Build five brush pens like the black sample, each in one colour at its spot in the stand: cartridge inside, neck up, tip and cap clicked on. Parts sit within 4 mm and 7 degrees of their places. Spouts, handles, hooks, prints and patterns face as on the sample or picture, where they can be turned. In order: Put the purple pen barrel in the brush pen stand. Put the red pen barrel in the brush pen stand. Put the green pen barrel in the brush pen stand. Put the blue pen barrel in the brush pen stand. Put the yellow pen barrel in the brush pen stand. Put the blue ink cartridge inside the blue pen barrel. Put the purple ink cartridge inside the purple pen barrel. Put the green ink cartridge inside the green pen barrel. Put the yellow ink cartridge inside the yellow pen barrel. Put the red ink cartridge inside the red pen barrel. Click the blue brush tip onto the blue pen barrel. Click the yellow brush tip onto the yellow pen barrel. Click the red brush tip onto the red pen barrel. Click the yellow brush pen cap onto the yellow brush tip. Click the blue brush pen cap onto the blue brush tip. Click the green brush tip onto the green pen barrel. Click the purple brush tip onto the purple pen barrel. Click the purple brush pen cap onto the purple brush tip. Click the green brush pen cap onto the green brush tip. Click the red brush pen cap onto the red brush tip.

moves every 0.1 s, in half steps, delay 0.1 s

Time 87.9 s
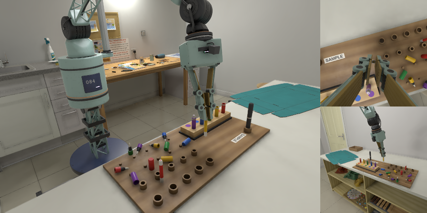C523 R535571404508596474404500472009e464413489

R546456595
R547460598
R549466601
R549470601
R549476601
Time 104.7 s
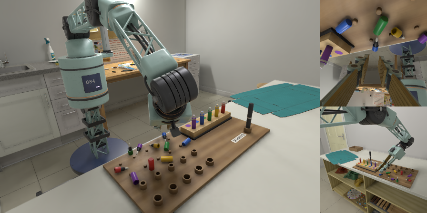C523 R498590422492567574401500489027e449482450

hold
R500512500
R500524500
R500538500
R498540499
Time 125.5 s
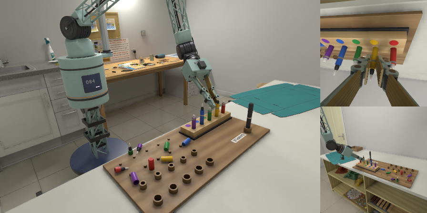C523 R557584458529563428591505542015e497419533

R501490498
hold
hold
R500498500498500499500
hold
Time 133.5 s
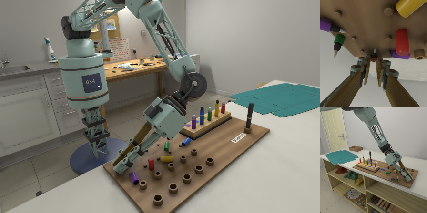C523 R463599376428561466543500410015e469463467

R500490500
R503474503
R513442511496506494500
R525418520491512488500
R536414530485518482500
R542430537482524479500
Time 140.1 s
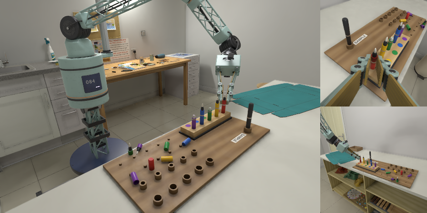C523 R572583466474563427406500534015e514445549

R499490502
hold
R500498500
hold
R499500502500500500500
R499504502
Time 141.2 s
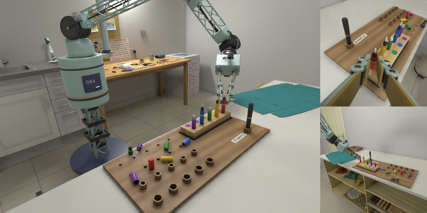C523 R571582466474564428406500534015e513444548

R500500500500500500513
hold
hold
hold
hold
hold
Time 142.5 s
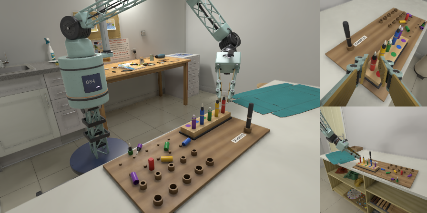C523 R571577466474564428406500534029e512440549

R464416459504522495500
R446440438505532493500
R435462427505536491500
R429486419507538492500
R427498418506536494500
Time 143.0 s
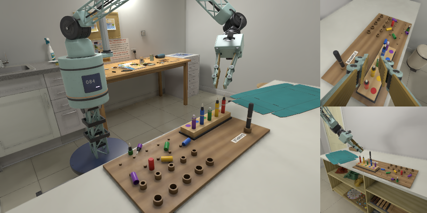C523 R561559455465569436414504552029e504428539

R427508418506536494500
R427518420505536493500
R427522420505536491500
R430528424505536491500
R430528424505536491500
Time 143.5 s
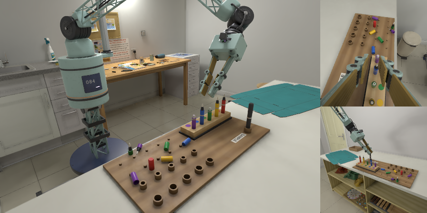C523 R543561435452575454436505576029e497432518

R432534422505536491500
R432536424505536491500
R432538424505534491500
R431540426505534491500
R434542425505534491500
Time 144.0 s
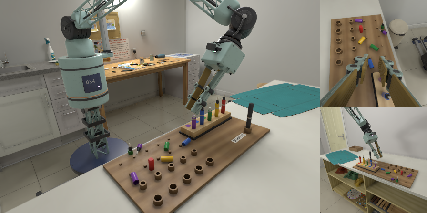C523 R525570415446581476464504593029e488442497

R433546427505536491500
R435548427505534491500
R435550427503530491500
R438552431503524492500
R448546443501516496500
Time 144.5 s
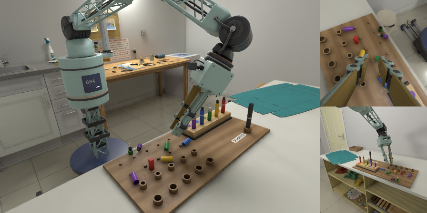C523 R508581396448586497494500600029e476459475

R463540457
R479528475498500499500
R491516490
R499506497
hold
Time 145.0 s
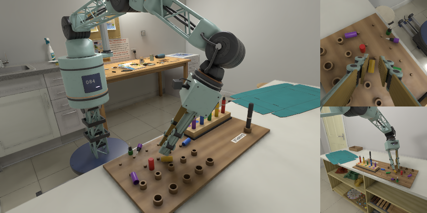C523 R499590387450587502502499600029e470470467

hold
hold
R503510499
R505522498
R505536498
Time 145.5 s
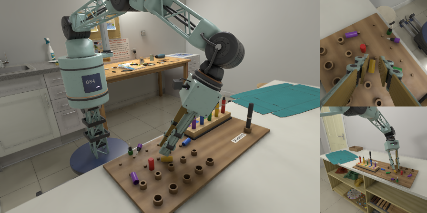C523 R500591387450587501501500600029e470470467

R503538499
R500530500
R500518500
hold
R500502500
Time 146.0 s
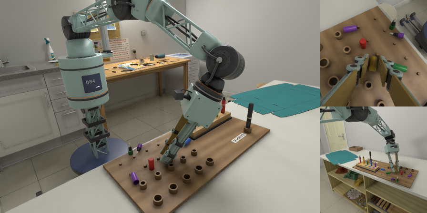C523 R500598386450587501501500600029e471477466

hold
hold
R500500500500500500471
hold
hold
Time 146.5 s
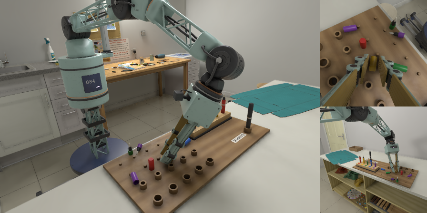C523 R500598386450587501501500600029e471477466

hold
hold
hold
hold
hold
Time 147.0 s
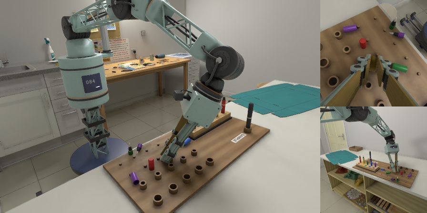C523 R500598386450587501501500600016e471477466

R500490500
R502474501501500498500
R506446506504496489500
R510426512507492479500
R517422519511490470500
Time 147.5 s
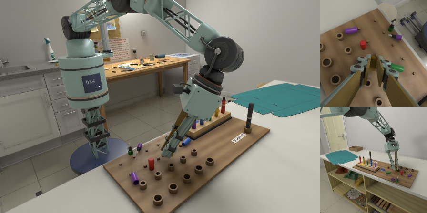C523 R501594387452588501500499600016e470471467

R523432523513490464500
R528442529515490463500
R530446534516488461500
R534454540516488461500
R537458543516488461500
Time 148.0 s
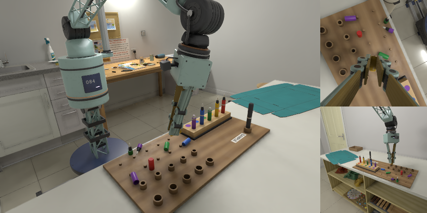C523 R507576394480598506486491599016e460438469

R539464544516488461500
R541466545516488461500
R544472548518488462500
R546474551518488462500
R546478551516488461500
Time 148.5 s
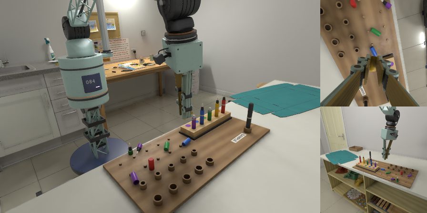C523 R518567407509598517472487595016e451421472

R544482550516488461500
R546486551516486461500
R547488551516486461500
R547488553516486461500
R547490551516488461500
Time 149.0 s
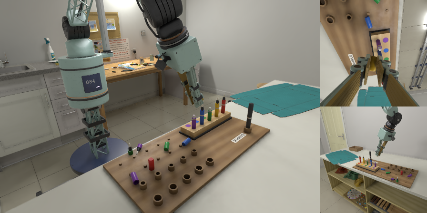C523 R530563420536588530456487589016e446416471

R547494553516488461500
R547498553516486461500
R547498553517486459500
R549500554517486459500
R550504556516488461500
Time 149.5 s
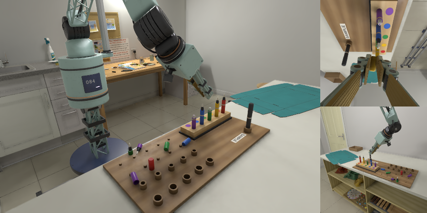C523 R540561432554572543444493583016e445421468

R553508560515488463500
R553514560513490471500
R549518554509494482500
R531516537505498491500
R515512518
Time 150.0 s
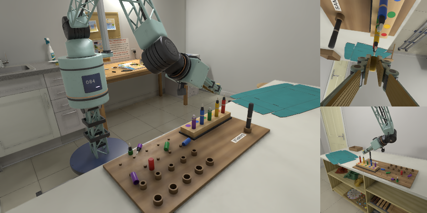C523 R553563447565552555436500576016e451433465

R502508505
hold
hold
hold
R500510500
R500522500
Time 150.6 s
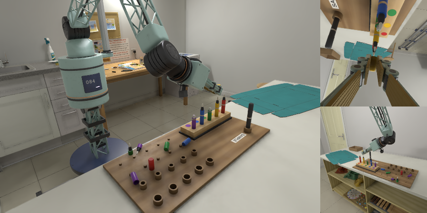C523 R555565449566550556436500577016e453435466

R503530499
R501532498
R500528500
R500526500
R500520500
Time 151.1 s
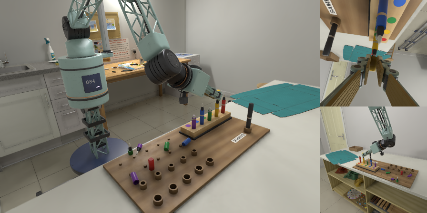C523 R555572449566550556435500576016e454440464

R500516500
R500514500
R500514500
R500514500499500502500
R499516502
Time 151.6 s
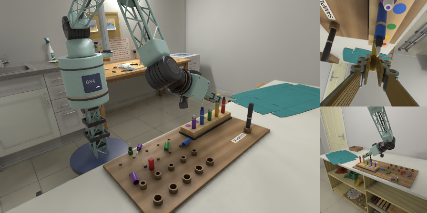C523 R555576449566550556436500576016e455443463

R499518502497500503500
R501522503
R501522503498500506500
hold
hold
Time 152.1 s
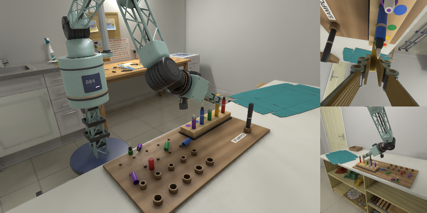C523 R555576449566550556435500576016e455444463

hold
R501524504
R501528504495500507500
R501532504
R500536506495500509500
R500540506
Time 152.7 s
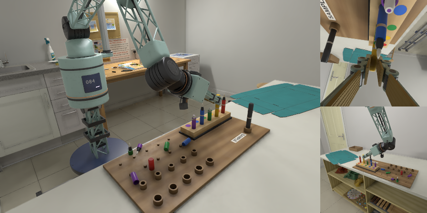C523 R555576449566550556435500576016e455444463

hold
R502540507
R502540507494500511500
hold
hold
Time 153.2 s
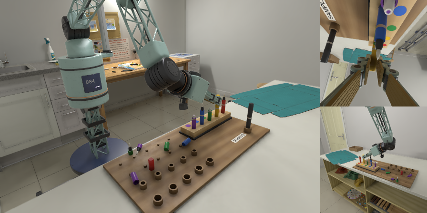C523 R555577449566550556436500576016e455445462

hold
R501514504498500506500
R501494503499500502500
R501490503
R501490503
R500496500500500500500
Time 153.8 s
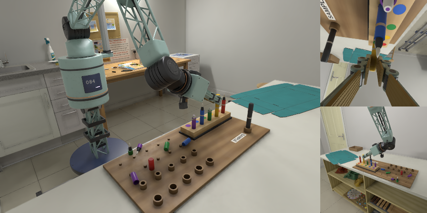C523 R555576449566550556436500577016e454443463

hold
hold
R500504500
R500510500
hold
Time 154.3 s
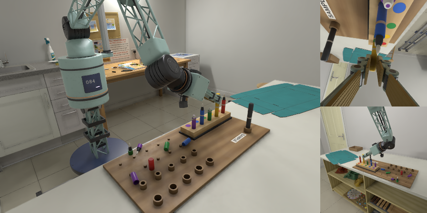C523 R555575449566550556436500576016e454442463

hold
hold
hold
hold
hold
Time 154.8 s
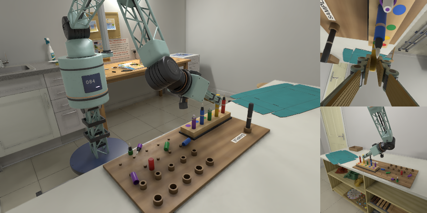C523 R555576449566550556436500577016e455443463

R500502500500500500512
hold
hold
hold
R500500500
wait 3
R500488500
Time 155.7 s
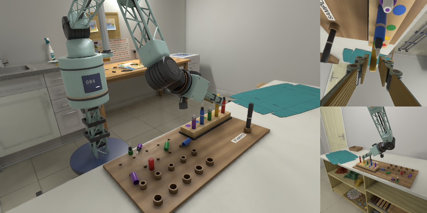C523 R555577449566550556436500577028e455443463

R499472497
R492442493499498502500
R483420483497494501500
R465418462497492501500
R446440442499492504500
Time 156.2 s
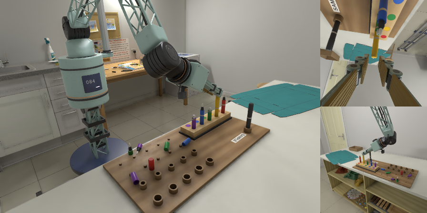C523 R553564447565551556434501575028e452436465

R431480426499492504500
R426512422499490502500
R428540423499490502500
R431558426499490502500
R437566434497492501500
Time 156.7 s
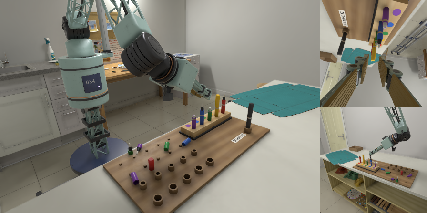C523 R536563428559554560429500570028e442438457

R438576435497494503500
R445582442497494503500
R451586448497494503500
R463582461497496501500
R477568477
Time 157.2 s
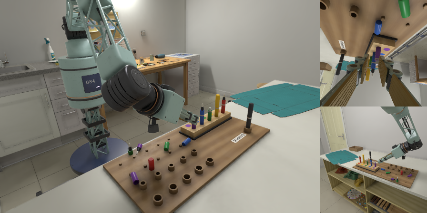C523 R521582413553557563424499565028e435460445

R488546487
R496526494
R500510500
hold
hold
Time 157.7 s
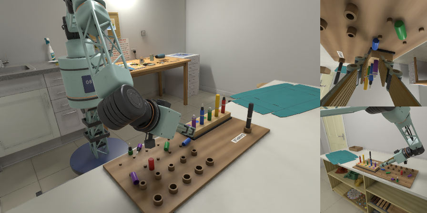C523 R519591411554557563424500565028e433471442

hold
R501512498500498500500
R501522498
R501536498
R500538500500500500500
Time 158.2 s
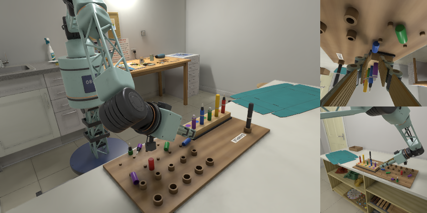C523 R519593411553557563423500564028e434473442

R500532500
R500518500
hold
hold
hold
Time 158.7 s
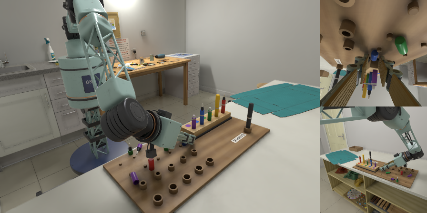C523 R519599411553557563423500564028e434479442

hold
R500500500500500500472
hold
hold
hold
hold
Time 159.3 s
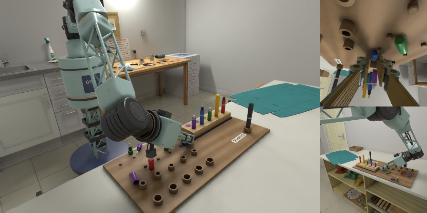C523 R519599411553557563423500564019e434478442

hold
hold
hold
R500490500499500502500
R502476501497500503500
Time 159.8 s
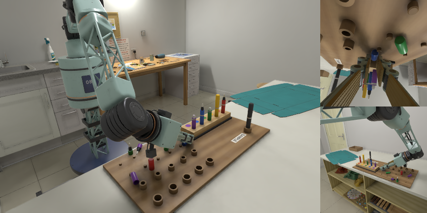C523 R519599411553557563423500564016e434478442

R502458501488500510500
R503448503480502520500
R503444503473502528500
R502450505469502531500
R506454506469500531500
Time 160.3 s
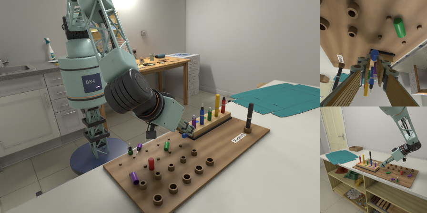C523 R519591411550566557425500566016e436458447

R507456509471502532500
R509456510471502534500
R510458512471502534500
R514458516469502531500
R517462519469502531500
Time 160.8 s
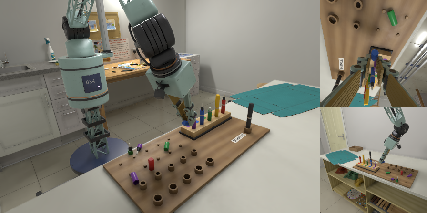C523 R521579413531588536427497569016e445430463

R518462519469502531500
R520466520471502532500
R521468525471502532500
R523472525469502531500
R524474528469502531500
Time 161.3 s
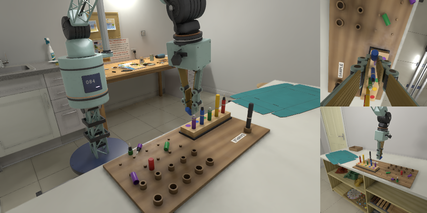C523 R525570418509599513430497571016e457415481

R526476528469504531500
R527480531469504531500
R529484532469504531500
R529490532469502531500
R529492532469502531500
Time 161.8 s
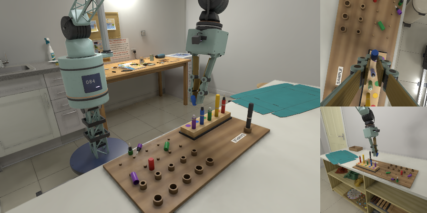C523 R532563426482597486433498574016e472413499

R530494534469504531500
R531502537469504531500
R536512541476502525500
R536520543482502519500
R526520528
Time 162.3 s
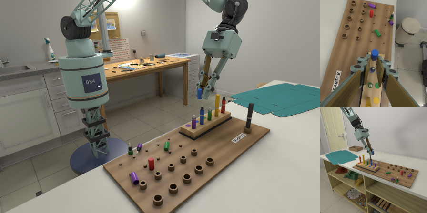C523 R539563435459585466435499576016e490424513

R510516512
R501508503
R500504500501500498500
R500500500
R500500500
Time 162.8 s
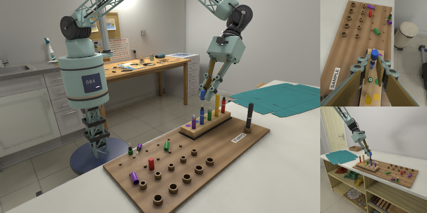C523 R543566439455581463436500577016e495430517

R500502500
R502512501499500497500
R500522500496500494500
R500530500
R500532500
R500530500
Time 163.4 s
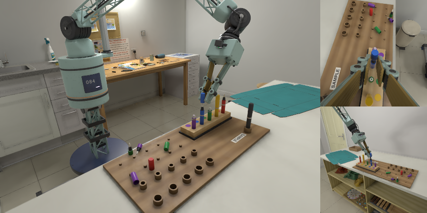C523 R543569439457582461436503577016e495431517

R500526500
R500520500
R500518500
R500516500
R500514500
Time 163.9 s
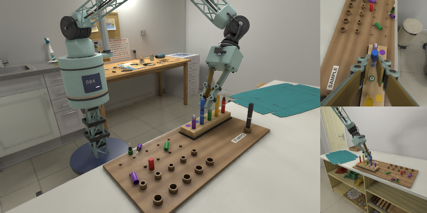C523 R543576439457582461436503577016e497435516

R498516499
R497518501503500499500
R496526499503500497500
R496532499
R494536498506500496500
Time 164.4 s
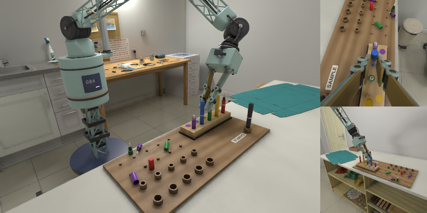C523 R543577439457581461436503577016e497436516

R494540498
R494538498
hold
hold
R498514499503500497500
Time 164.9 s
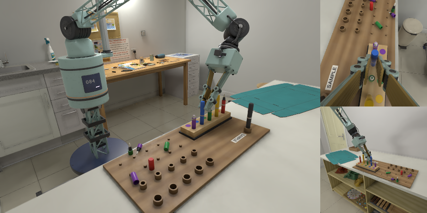C523 R543578439457581461436503577016e498437516

R500494500503500499500
R498490499501500498500
hold
R500496500
hold
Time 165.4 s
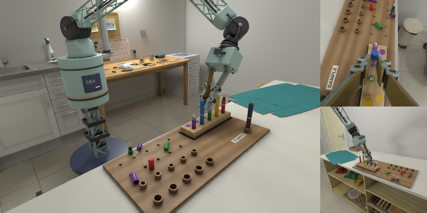C523 R543576439458582461436503577016e496434516

hold
R500504500
R500508500
R500508500
hold
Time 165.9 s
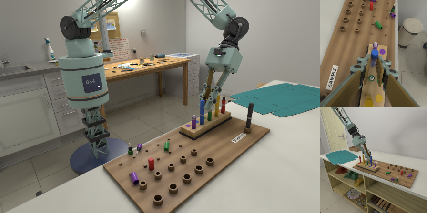C523 R543577439458582461436503577016e497435516

hold
hold
R500500500500500500510
hold
hold
hold
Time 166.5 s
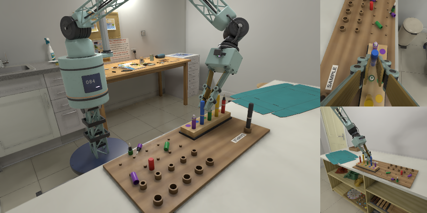C523 R543577439457582461436503577017e497435516

hold
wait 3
R500488500
R500472500
R500438500
R493416495
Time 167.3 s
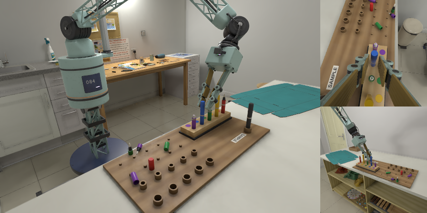C523 R543575439457582461436503577027e496434516

R461424479504508495500
R423454461506516489500
R398488446508524484500
R394504447509530482500
R396516447511532481500
